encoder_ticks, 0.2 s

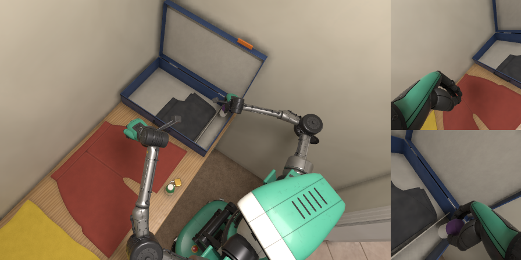R joints 120 74 -111 109 58 -88 91, 515 -415 182, 1 0 -100, 56 -83 0, 33, tips 15 21 124, 24 68 125, 6 70 125, -10 42 56, -22 42 51. L joints 124 28 -84 76 82 -86 45, 598 84 415, 1 -1 -100, -100 7 -1, 0, tips 15 -42 124, 23 -51 125, 6 -50 125, -10 -41 60, -21 -41 54. Torso joints 236. Base. Camera 274 291 1265, 21 -40 -89, -71 -69 14
3408,2889,787,3284,2713,1049,3080,33,15,21,124,24,68,125,6,70,125,-10,42,56,-22,42,51,3456,2366,1092,2917,2979,1068,2561,0,15,-42,124,23,-51,125,6,-50,125,-10,-41,60,-21,-41,54,236,0,0,2048

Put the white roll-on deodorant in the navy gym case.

3383,2889,767,3274,2690,1079,3102,18,17,49,116,22,56,121,6,56,120,-10,42,56,-22,42,51,3456,2366,1091,2916,2979,1068,2560,1,15,-46,123,23,-50,125,6,-48,125,-10,-41,60,-21,-40,55,235,0,0,2048
